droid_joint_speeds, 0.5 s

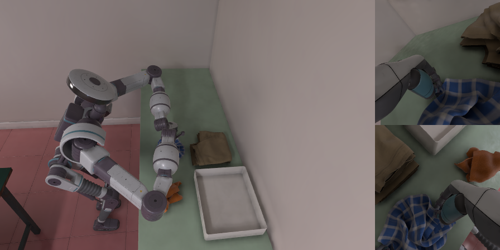R joints 108 46 -81 128 81 -92 161, 550 -42 64, -11 64 -76, 14 -75 -65, 0, tips 22 54 150, 29 70 153, 6 67 152. L joints 122 41 -108 130 56 -110 145, 590 170 19, 2 4 -100, -55 -84 -4, 0, tips 20 -57 149, 31 -67 153, 6 -66 152. Torso joints 351. Base. Camera 451 -1121 1371, 14 71 -69, 99 -13 6

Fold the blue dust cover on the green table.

[0.16, -0.07, 0.00, 0.00, 0.08, -0.21, -0.22, 1.00, 0.000, 0.000, 0.000, 0.000, 0.000, 0.000, 0.000, 0.000, 0.000, 0.27, 0.10, -0.07, 0.12, 0.08, 0.15, -0.26, 1.00, -0.003, 0.022, 0.009, 0.000, -0.013, 0.007, 0.000, -0.005, 0.004, -0.005, 0.000, 0.000, 0.000]
